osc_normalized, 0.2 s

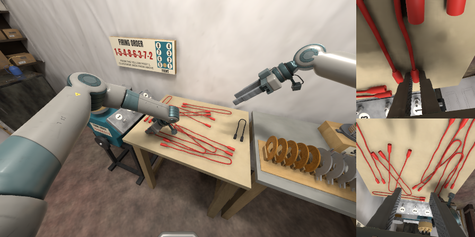R 649 -287 269, 27 58 -77, -90 43 0, 56. L 679 187 17, 29 62 -73, -91 42 0, 14. Base. Head 0 40. Camera 140 -2 575, 76 0 -65, 0 -100 0

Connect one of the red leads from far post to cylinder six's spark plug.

[0.002, 0.001, -0.001, 0.000, 0.000, 0.000, 0.12, -0.028, 0.007, 0.167, -0.015, 0.002, 0.028, 1.00, 0.000, 0.000, 0.000, 0.000, 0.000]
